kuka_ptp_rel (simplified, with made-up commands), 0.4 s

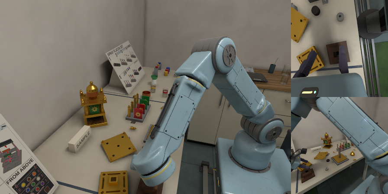R joints -31 40 26 101 -68 98 -45, 408 271 90, 2 -63 -78, -100 -2 -1, 62. Torso joints 507. Base. Camera 347 724 590, 22 -86 -46, -96 -26 3

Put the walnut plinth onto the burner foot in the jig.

PTP_REL {A1 -1.04, A2 1.41, A3 -0.29, A4 -1.15, A5 -0.47, A6 0.78, A7 -0.52}
